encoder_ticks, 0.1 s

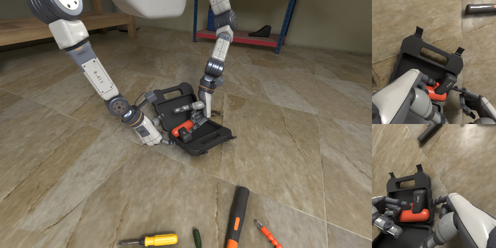R joints 47 40 -129 69 37 17 128, 271 -124 55, -34 81 -47, 70 -11 -70, 68, tips 15 -12 123, 22 97 126, 6 44 75, -10 40 66, -22 39 59. L joints 19 19 -67 76 44 -49 105, 292 -52 76, -31 -79 -53, -42 -39 82, 63, tips 15 12 123, 18 -88 128, 6 -44 74, -10 -40 66, -21 -39 60. Torso joints 17. Camera 763 -429 490, -64 51 -57, 61 79 2
2578,2505,582,2833,2472,2240,3500,68,15,-12,123,22,97,126,6,44,75,-10,40,66,-22,39,59,2269,2269,1282,2915,2550,1486,3247,63,15,12,123,18,-88,128,6,-44,74,-10,-40,66,-21,-39,60,17

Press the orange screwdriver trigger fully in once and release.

2588,2534,573,2860,2463,2255,3494,65,15,-13,123,22,91,127,6,43,74,-10,40,66,-22,39,59,2293,2330,1280,2991,2594,1463,3250,63,15,12,123,18,-93,127,6,-44,74,-10,-40,66,-21,-39,59,17
